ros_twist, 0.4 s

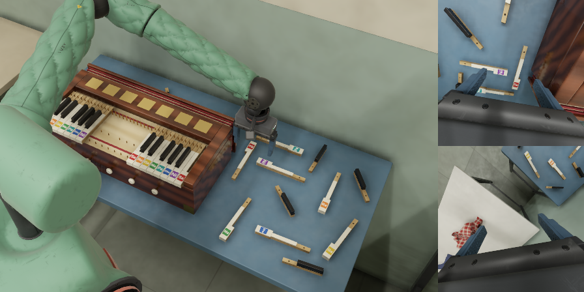R 810 -464 435, 0 0 -100, 35 94 0, 110. L 731 96 123, 0 1 -100, -31 95 1, 99. Camera -18 -520 1243, 46 46 -76, 72 -69 1

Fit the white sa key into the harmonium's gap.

right_twist: {linear: {x: 0.000, y: -0.001, z: 0.000}, angular: {x: 0.00, y: 0.00, z: 0.00}}
right_gripper: {position: 0.110}
left_twist: {linear: {x: 0.001, y: -0.002, z: -0.082}, angular: {x: 0.00, y: 0.01, z: 0.02}}
left_gripper: {position: 0.099}
